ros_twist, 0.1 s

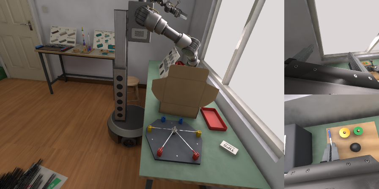R 631 -137 784, 56 3 -83, 4 -100 -1, 3. L 507 349 1338, 93 -17 -34, -25 -95 -21, 110. Base. Camera 67 -1347 1395, 3 85 -52, 100 1 7

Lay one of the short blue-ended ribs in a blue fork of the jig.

right_twist: {linear: {x: -0.003, y: -0.003, z: 0.034}, angular: {x: 0.00, y: 0.00, z: 0.00}}
right_gripper: {position: 0.000}
left_twist: {linear: {x: 0.000, y: 0.000, z: 0.000}, angular: {x: 0.00, y: 0.00, z: 0.00}}
left_gripper: {position: 0.110}
cmd_vel: {linear: {x: 0.000, y: 0.000}, angular: {z: 0.00}}
